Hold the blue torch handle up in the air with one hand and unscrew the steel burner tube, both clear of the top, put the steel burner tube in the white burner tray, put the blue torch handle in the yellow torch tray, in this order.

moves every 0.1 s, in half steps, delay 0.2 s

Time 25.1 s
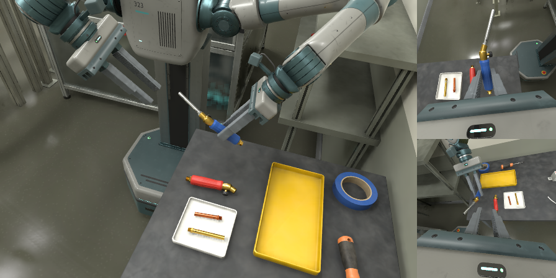C544 R472603385570571498461536415030e375534453 L513636391439579502508504600026e608559453

R523508503543538481500 L506488494538456511500e520548503
R520508503540534484500 L503490497528468509500e513534502
R517506503536530485500 L500490497518480505500e507520499
R514504503530524488500 L500494500510490502500
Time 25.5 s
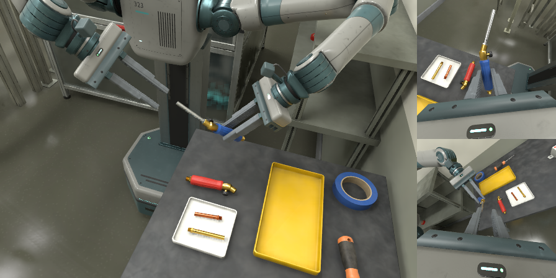C544 R477604384577563497448560439030e375536451 L515635390433574503479478595026e611567454

R510502502523518489500 L500496503504496502500
R506502503517512492500
R503502503511508495500
hold
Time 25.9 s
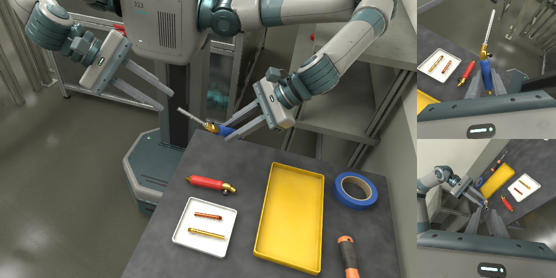C544 R479606384581559497446573459030e374538450 L515634389432573503474471592026e612568454

hold
hold
R503500503503502500500
R508504503507506499500
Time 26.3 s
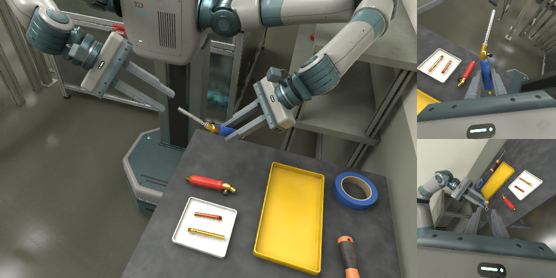C544 R480606384582557497446576463030e374538449 L515634389431573503474471592026e612568454

R518512502517512498500
R528520501523516498500
R535526502523516498500
R537524501518512499500
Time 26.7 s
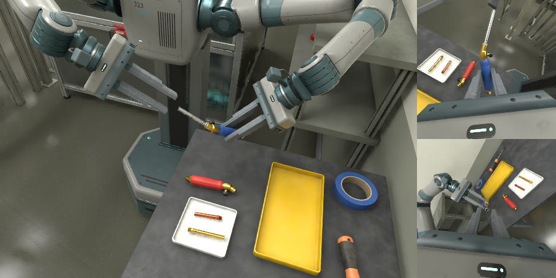C544 R482608384582557497445579472030e377539448 L515634389431573503474471592026e612568454

R532520502510508499500
R524514502
R514508503
hold
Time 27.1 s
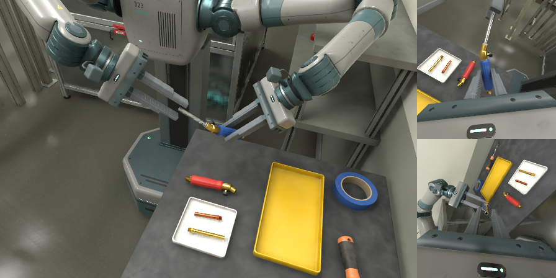C544 R488612384582557497444581482030e381540446 L515634389431573503474471592026e612568454

hold
R500498503
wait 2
R498498504460472502470
R497498503419444502500
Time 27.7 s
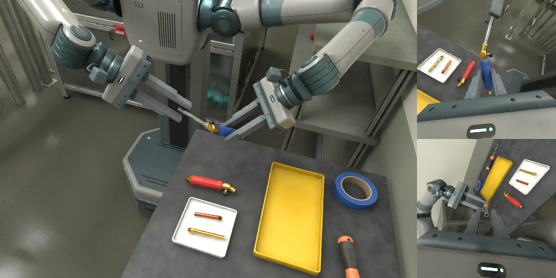C544 R489613384582556497444581482030e382541445 L515634389431573503474471592026e612568454

R497498503390424503500
R497498503380418504500
R497496503377416504500
R500496503377416504500
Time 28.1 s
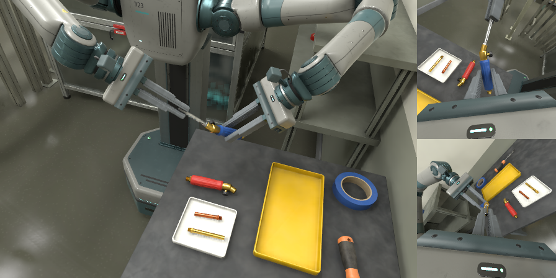C544 R489613384582557497453566442009e378545444 L515634389431573503474472592026e612568454

R500498503377416504500
R499498501378416503500
R497498503378416503500
R497498503378416503500
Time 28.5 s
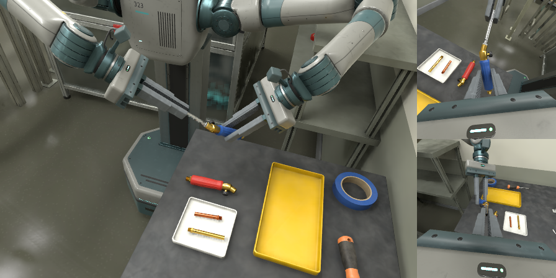C544 R489613384582557497501494400009e370556440 L515634389431572503474471592026e612568454

R498496504377416504500
R498496504377416504500
R498496504378414503500
R499498501378414503500
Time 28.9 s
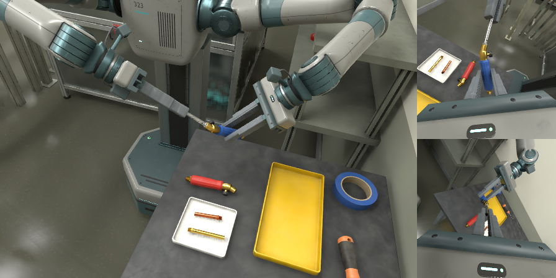C544 R489613384582557497545432441009e366567438 L515634389431572503474471592026e612568454

R499498501378414503500
R498498504378416503500
R498498504378416503500
R498498504377416504500
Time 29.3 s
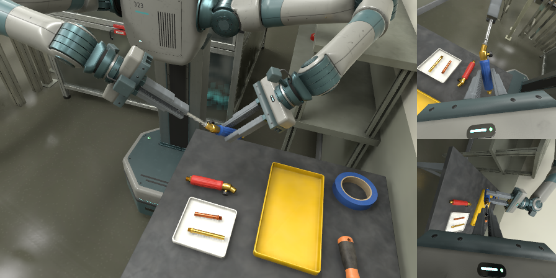C544 R489613384582557497557419515009e364576435 L515634389431572503474471592026e612568454

R498498504377414504500
R498498504377414504500
R499498501378416506500e513552490
R499498501378416506500
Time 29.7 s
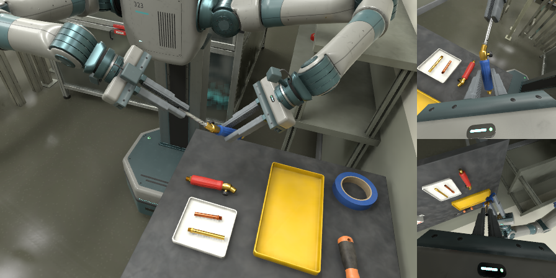C544 R489613384582557496526468591009e364590433 L515634389431572503474471592026e612568454

R498496504377416504500
R498496504377416504500
R498498504377416504500
R499498501377416504500
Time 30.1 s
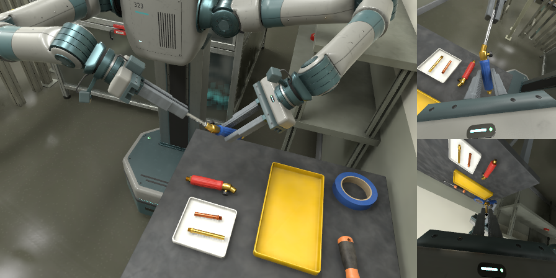C544 R489613384582557497477539589009e366598432 L515634389431572503474471592026e612568454

R499498501377414504500
R500496503377416504500e517528495
R498496504378418506500
R498496504385422504500
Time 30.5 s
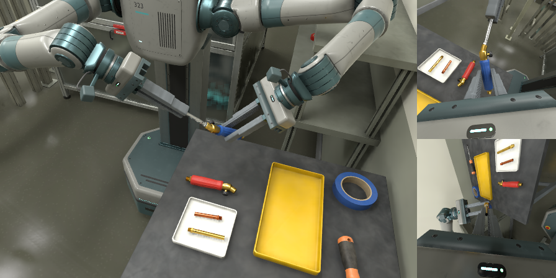C544 R489613384582556497445581521009e368606431 L515634389431572503474471592026e612568454

R498498504416442502500
R499498501455468502500
hold
hold
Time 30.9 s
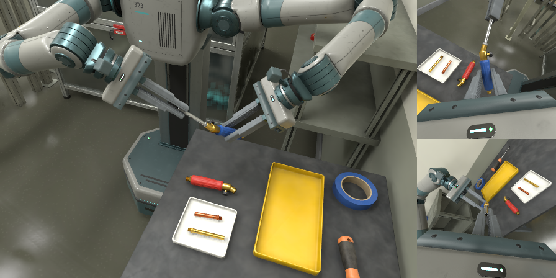C544 R489613384583556497450571451009e370609431 L515634389431572503474471592026e612568454

hold
hold
R498498504540528498513
R498498504579556496500
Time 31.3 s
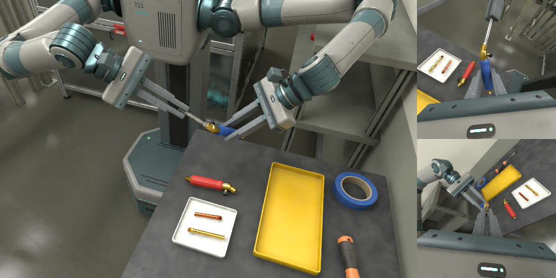C544 R489613384582557497451569447009e370609431 L515634389431572503474471592026e612568454

R498498504609576495500
R497496503619582494500
R497498503622582494500
R497498503622582494500
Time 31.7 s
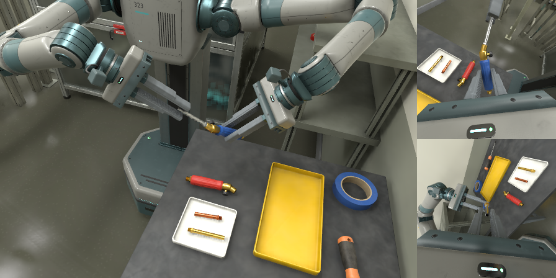C544 R489613384582557497443582499022e369606431 L515634389431573503474471592026e612568454

R498498504620582496500e490460501
R500498503620584496500
R498496504620584496500
R497498503622584494500
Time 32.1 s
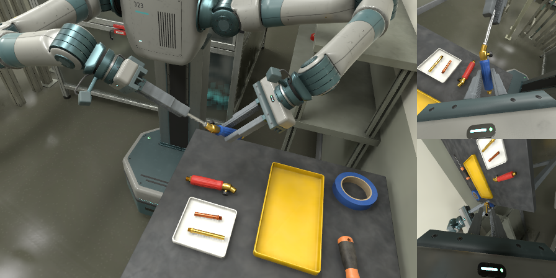C544 R489613384582557497470548583022e366598432 L515634389431573503474471592026e612567454

R497496503622584494500
R499498501622584494500e497448506
R498498504620582496500
R497498503620582496500
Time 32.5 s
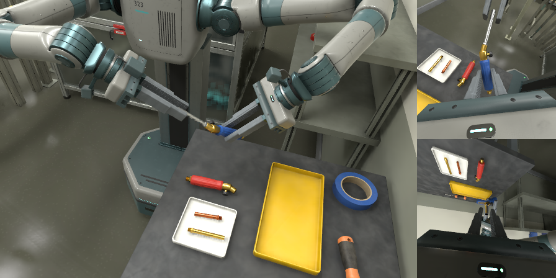C544 R489613384582557497512487598022e364593433 L515635389431573503474471592026e612567454

R497496503620584496500
R497496503620584496500
R498496504620584496500
R499498501620584496500
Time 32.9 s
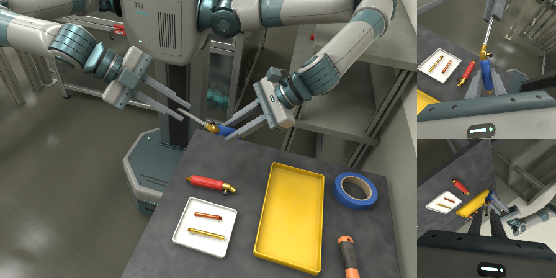C544 R489613384582557497553425540022e364580435 L515634389431573503474471592026e612568454

R499498501620584496500
R497498503622582494500
R498498504622582494500
R498498504620582496500e524434513
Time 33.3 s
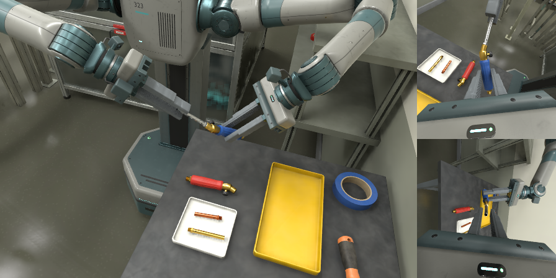C544 R489613384582557497552422465022e364573436 L515634389431573503474471592026e612568454

R500498503620582496500
R499496501620584496500
R497498503620584496500
R497496503620582496500
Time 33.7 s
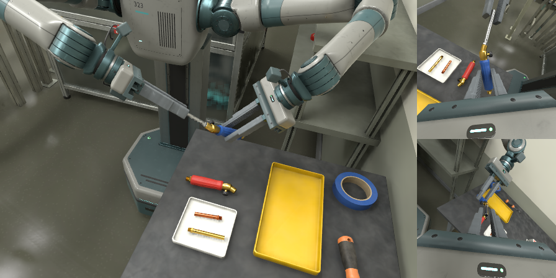C544 R489613384583556497510480403022e369559439 L515634389431573503474471592026e612568454

R497498503620582496500
R499498501620582496500
R499498501620582496500
R500498503615578496500
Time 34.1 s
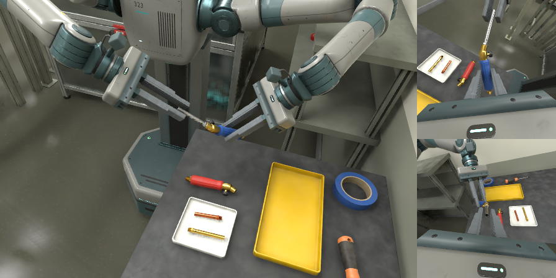C544 R489613384583556497469541414022e373551442 L515634389431573503474471592026e612568454

R497496503581556498500
hold
hold
R498498504503502500500
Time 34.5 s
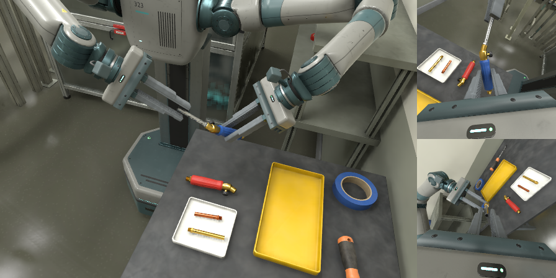C544 R489613384582557496445579472022e380542445 L515634389431573503474471592026e612568454

hold
hold
R498498504459472500478
R498498504419444502500
R497498503391424505500
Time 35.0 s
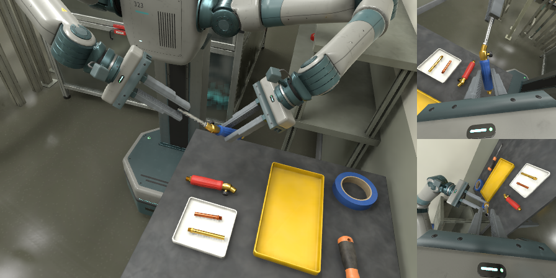C544 R489613384582557496445579473022e380542445 L515634389431573503474471592026e612568454

R497496503382418504500
R498496504380416504500
R498496504378416503500
R498496504378416503500
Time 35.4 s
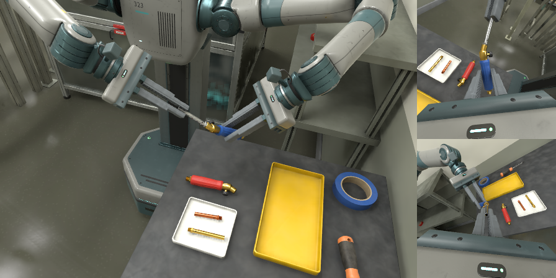C544 R489613384582557497469541414009e373550442 L515634389431572503474471592026e612568454

R497498506378418503500
R497498506380418504500
R497498506380416504500
R497498506380416504500
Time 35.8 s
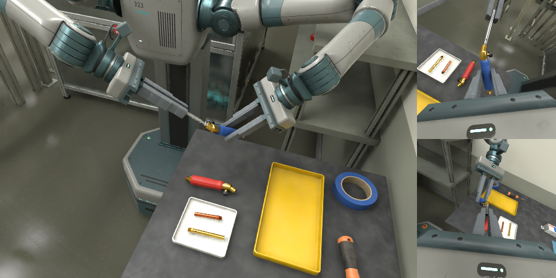C544 R489613384582557496516470406009e368560439 L515634389431572503474472592026e612568454

R497498506381416503500
R497498506381416503500
R497498506380416504500
R496498504380416504500
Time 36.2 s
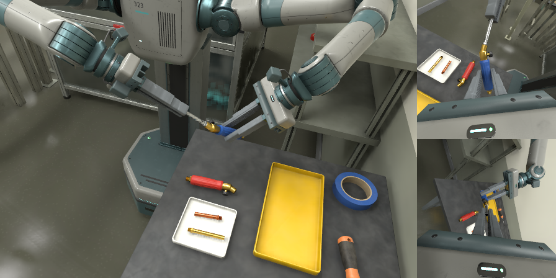C544 R489613384582557496552422466009e364571437 L515634389431572503474472592026e612568454

R496498504380416504500
R497498503380416504500
R497498503380416504500
R497498503380416504500
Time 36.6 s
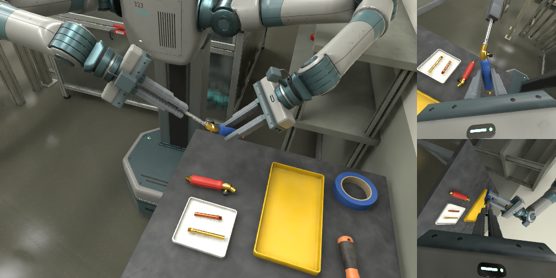C544 R489613384582557496551430550009e363583435 L515634389431572503474472592026e612568454

R496498501380416504500
R496498501380416504500
R496496501380416504500
R497496503378416506500e514544492 L500498503
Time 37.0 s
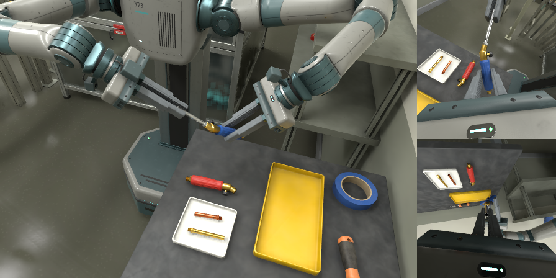C544 R488613384583556496512488599009e364594433 L515634389431572503474472592026e612568454

R497496503378416506500
R497496503378416506500
R497494503380416504500
R497494503380416504500
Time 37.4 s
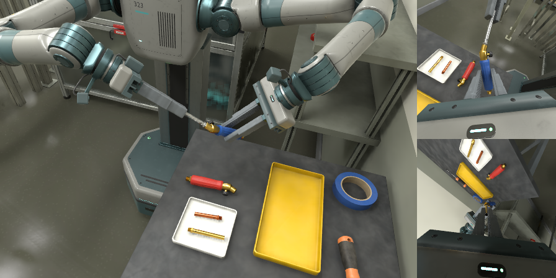C544 R488613384582556496471548583009e365600432 L515634389431572503474471592026e612568454

R497494503380416504500
R498494504378416506500
R498494504385420504500
R498494504418444504500
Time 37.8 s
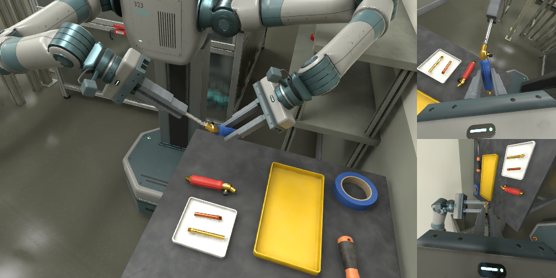C544 R488613384583556496444582510009e368606431 L515634389431572503474471592026e612568454

R497496503458470502500
hold
hold
hold
